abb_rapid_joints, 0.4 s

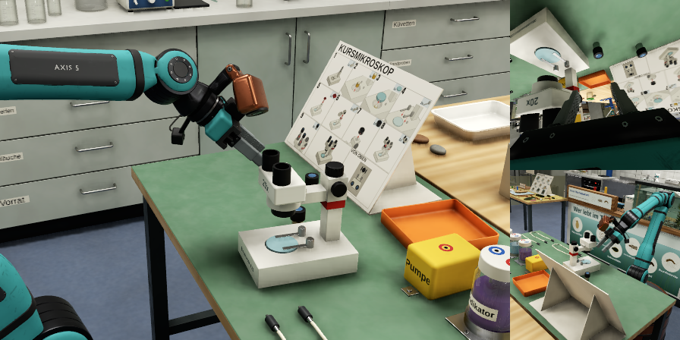R joints 14 -32 132 -32 41 45, 447 -171 180, 55 -48 -68, 66 75 0, 57. Camera -392 -940 685, 66 61 -43, 69 -73 1
MoveAbsJ [13.5,-31.9,132.5,-31.6,40.5,44.9], vmax, fine, tool0;
g_MoveTo 57.0;

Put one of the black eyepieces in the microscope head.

MoveAbsJ [13.2,-22.6,136.2,-45.2,32.4,63.0], vmax, fine, tool0;
